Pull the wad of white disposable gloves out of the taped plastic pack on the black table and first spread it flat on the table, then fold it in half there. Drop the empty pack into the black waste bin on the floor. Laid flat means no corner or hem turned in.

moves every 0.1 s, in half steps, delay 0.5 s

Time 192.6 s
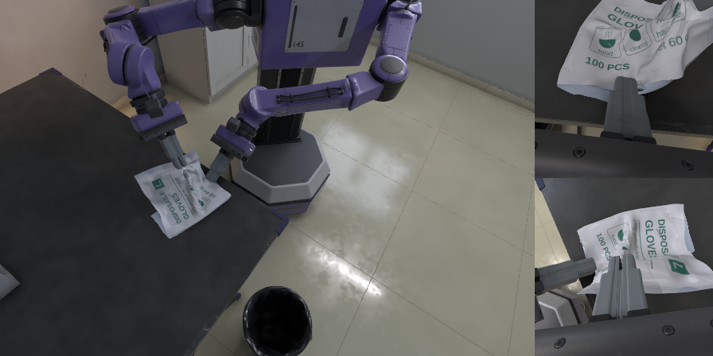C555 R463632348537581454422500437002e414611448 L477652353450555433420500560000e585609409

R573464440510470510500
R580482442511468512500
R586498445510468513500
R590514446508472511500
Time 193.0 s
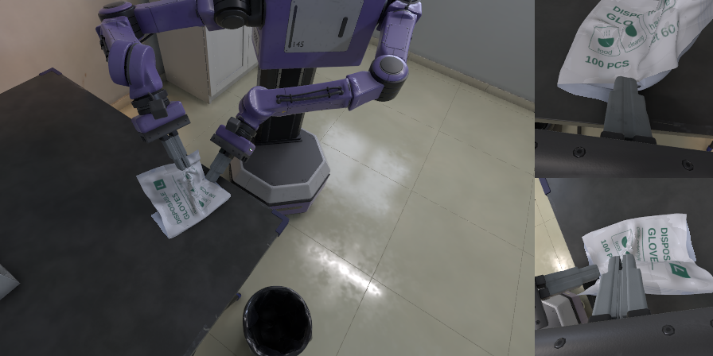C555 R466629345538582457425500434002e413605443 L477652353450555433420500560000e585609409

R589526448507476510500
R587536449506482509500
R584544452504486507500
R580550456503492506500
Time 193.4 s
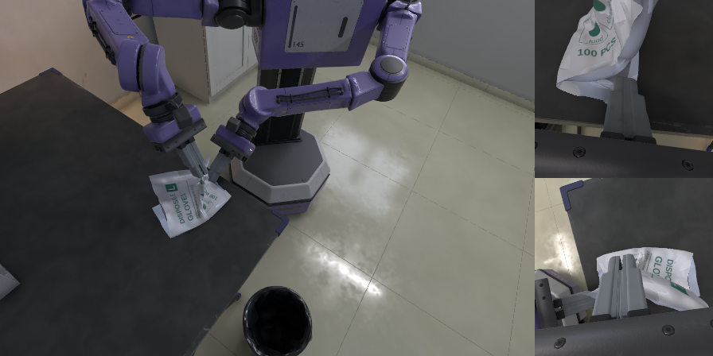C555 R478623336538587468436500423002e417581427 L477652353450555433420500560000e585609409

R574554459504494504500
R570558463503498503500
R566558464503498503500
R561560469501500504500
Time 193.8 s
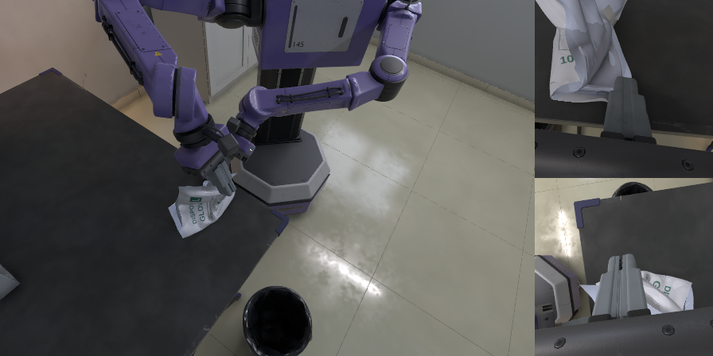C555 R492626328536591478448500414002e430568412 L477652353450555433420500560000e585609409

R557558470501500504500
R550554477501500504500
R540546481501500504500
R524532488
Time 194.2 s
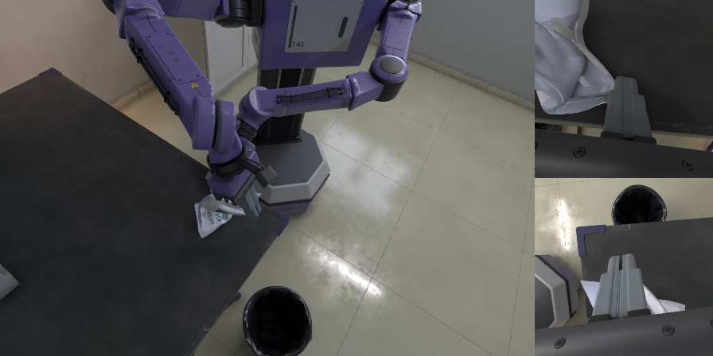C555 R505634321534592482452500412002e443567400 L477652353450555433420500560000e585609409

R519524493
hold
hold
hold
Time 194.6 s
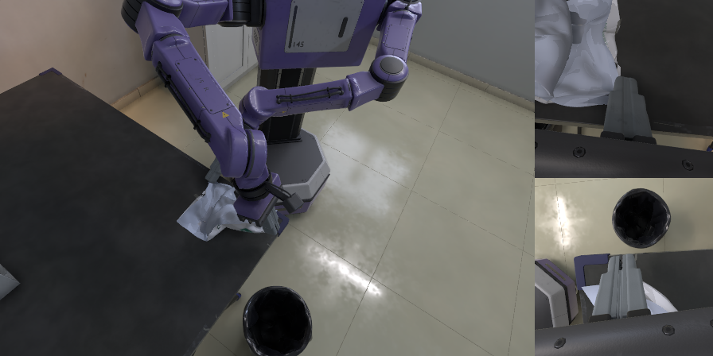C555 R515643316531593483452500412002e453570393 L477652353450555433420500560000e585609409

hold
hold
hold
R496504496
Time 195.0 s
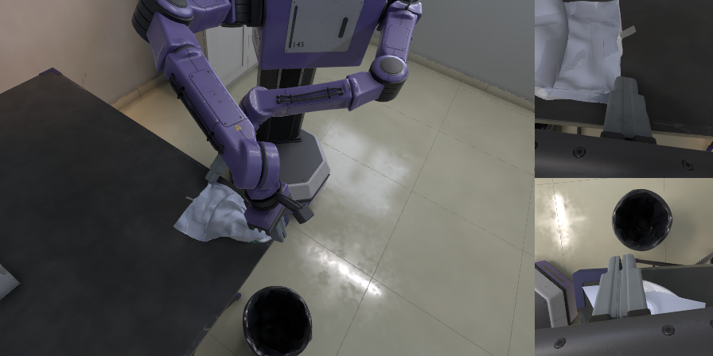C555 R519647315530594483452500412002e457572390 L477652353450555433420500560000e585609409

hold
hold
hold
hold
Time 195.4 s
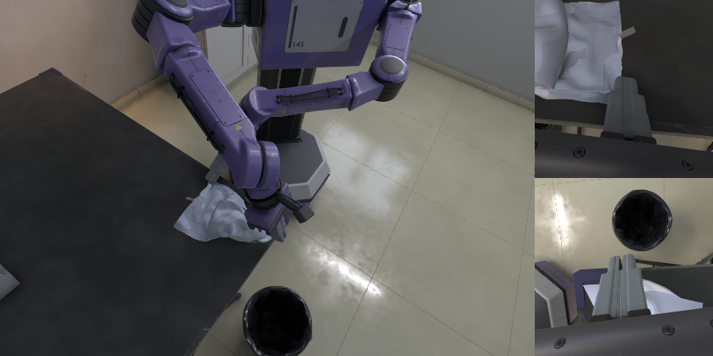C555 R519647315530594483452500412002e457572390 L477652353450555433420500560000e585609409

hold
hold
hold
hold
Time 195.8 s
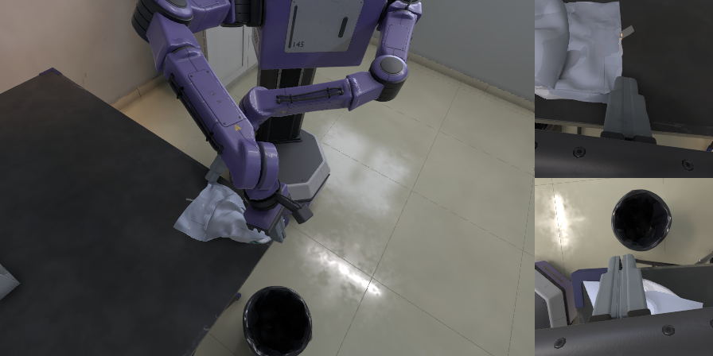C555 R518647315530594483452500412002e457572390 L477652353450555433420500560000e585609409

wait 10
R509504492503500503500
R519508485504500504500
R527510479504500507500
R529510478504500507500
R522506482
hold
hold
hold
hold
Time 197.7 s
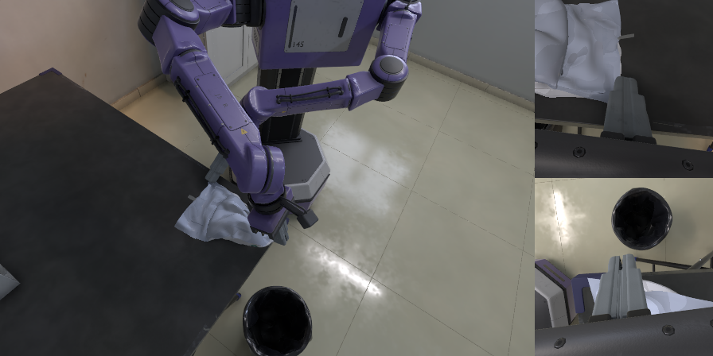C555 R521648313528595485452500412002e461573389 L477652353450555433420501560000e585609409

R500502497500500500524 L500514500503500500525
hold
hold
hold
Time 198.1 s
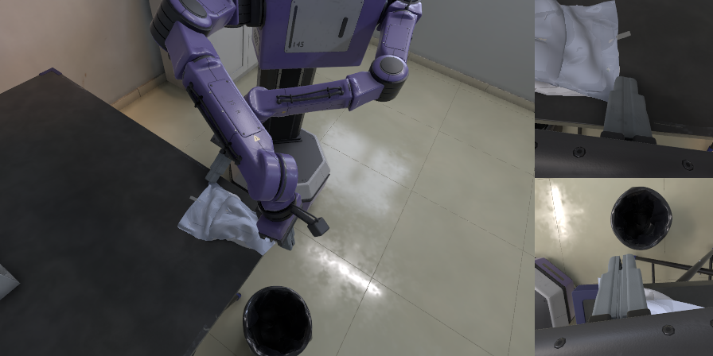C555 R523649311526596486452500412002e465574387 L477652353450555433420501560000e585609409

hold
hold
hold
R499490496
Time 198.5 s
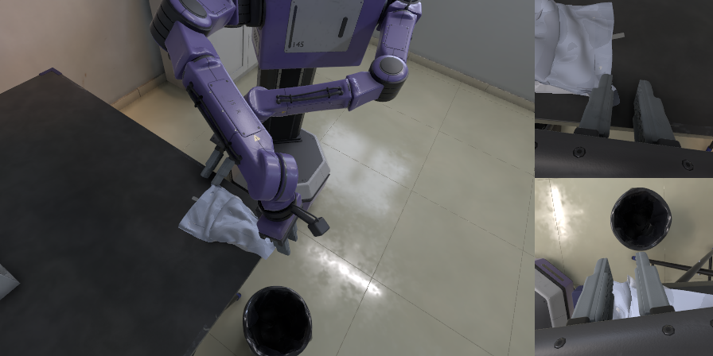C555 R523648311526596486452500412026e466574387 L477652353450554433420500560025e585609409

R499474493499500499500 L503512497
R489454491499500496500
R475440491496500493500
R446440496495500489500
R418446504492500483500
R395460515489500480500e389492555 L503502497
R384470523489500477500e380502566 L504488499
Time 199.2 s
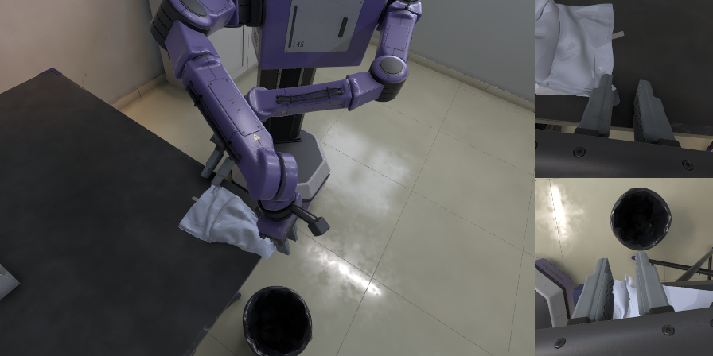C555 R523647311526596486452500412026e465573387 L477652353450554433420500560025e585609409

R382480533488502479500 L504472496504504499500
R385490542488504476500 L506456492501512499500
R392500555485506476500 L507458482500522500500
R398512565485508476500 L509472472500532500500
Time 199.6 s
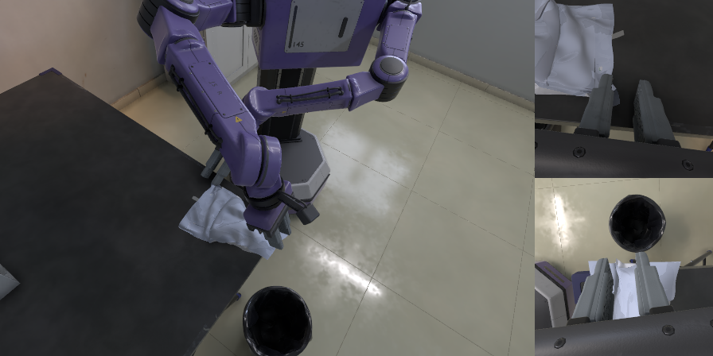C555 R516637310531593483452500412026e457570391 L477652353450554433420500560025e585609409

R405524575485510476500 L511488465500538500500
R411532580486510474500 L511494462500542500500
R417532581486510474500 L511494462499542501500
R421532576485510476500 L511494462500542503500
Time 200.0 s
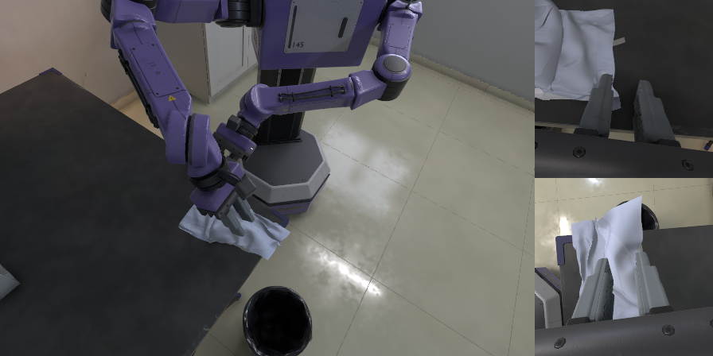C555 R497633315543587476451499413026e437572403 L477648352449556435421500561025e586607408

R432526565489510480500 L511494465500538503500
R447522551490508484500 L512494469500534503500
R467514532 L507496479499524501500
L504498490499514501500
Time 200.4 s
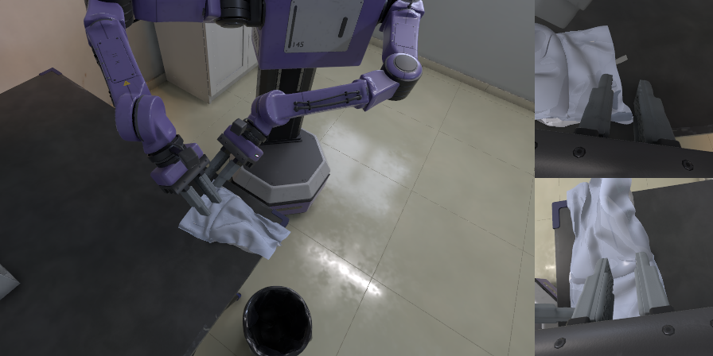C555 R480636327553577465446499416026e419584423 L479645347437556446435500576025e591605406

hold
hold
hold
hold
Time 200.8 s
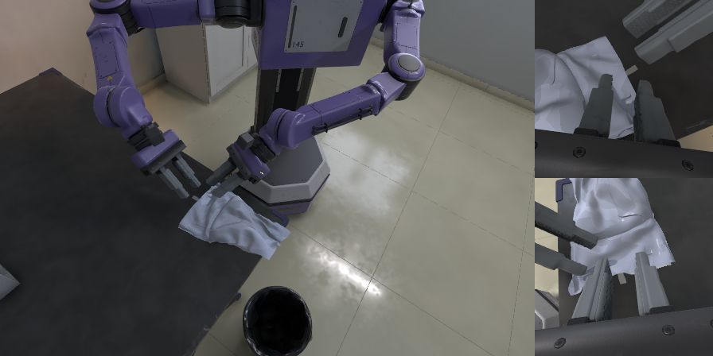C555 R468640338560567456442500419026e412601443 L481644341426555461453500588025e592605406

L500500500
hold
R501498501
hold
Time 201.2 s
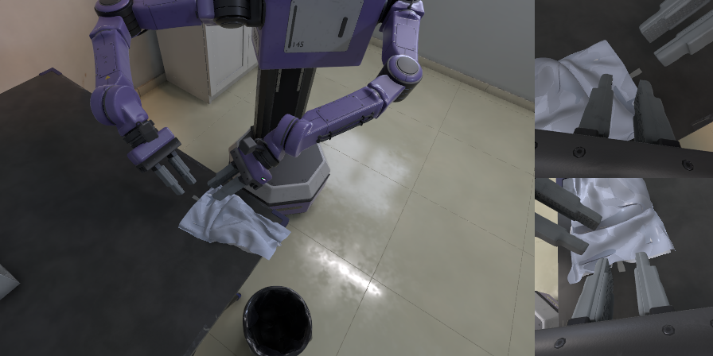C555 R466641340561565455441500419026e412603446 L481644340424555465459500591025e592607407

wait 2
L499508493499504501500
L497518489500506503500
L496530484500508503500
L495534486500508503500
L496536490
L497532494
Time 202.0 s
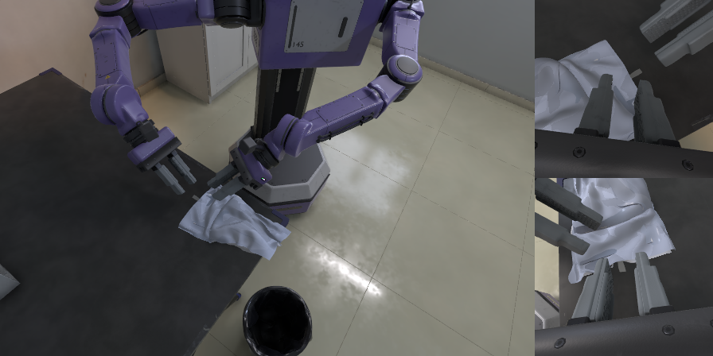C555 R467641340561566455441500419026e412603446 L481644340424555465459500591025e591607407

L500522497
hold
hold
R500500500
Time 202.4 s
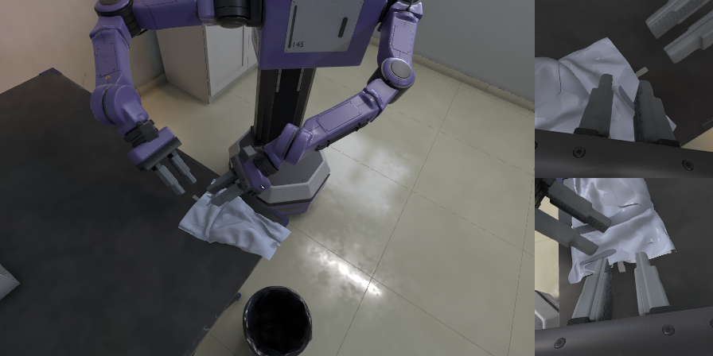C555 R467641340561566455441500419026e412603446 L480648338422554468462500593025e588610408

hold
hold
L500506500500500500496
hold
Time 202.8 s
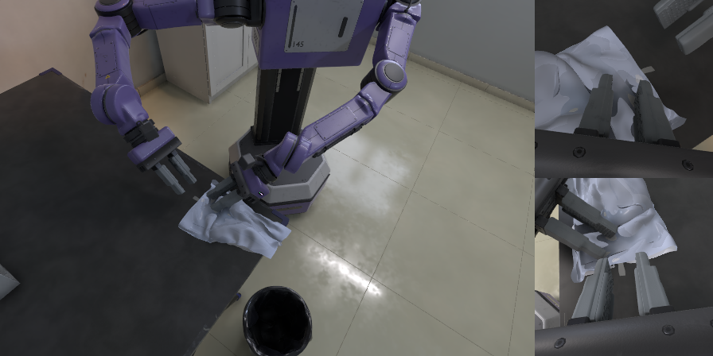C555 R467641340561566455441500419026e412603446 L480651337421553469463500593025e585613410

L500504500500500500496
L500504500500500497496
L500504500500500497496
L500504500500500497496
L501504499501500499496
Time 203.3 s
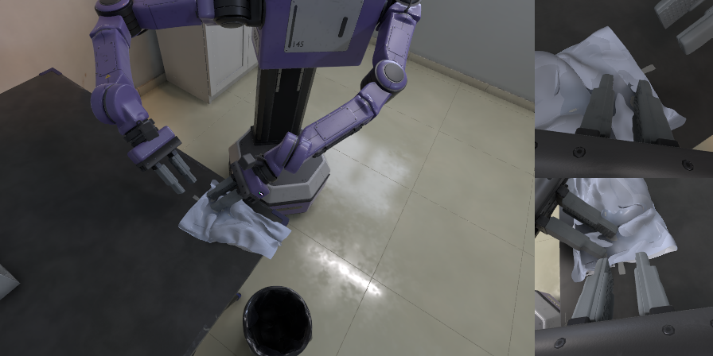C555 R467641340561566455441500419026e412603446 L480651337421552469463500593021e585613410

L501504499501500499496
hold
L500504500500500500497
hold
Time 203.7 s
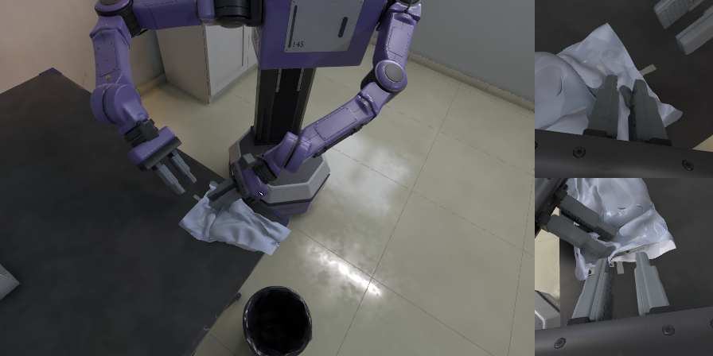C555 R467641340561566455441500419026e412603446 L480651337421553469463500593014e586613410

L500504500500500500497
hold
hold
hold
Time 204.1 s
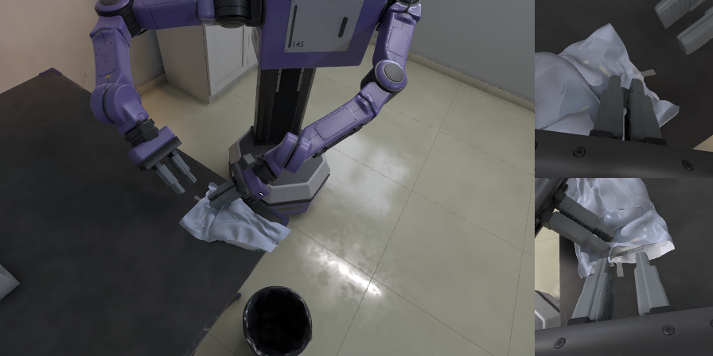C555 R467641340561566455441500419026e412603446 L480651337421553469463500593003e585613410

hold
L500504500501500499505
hold
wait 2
L503498500
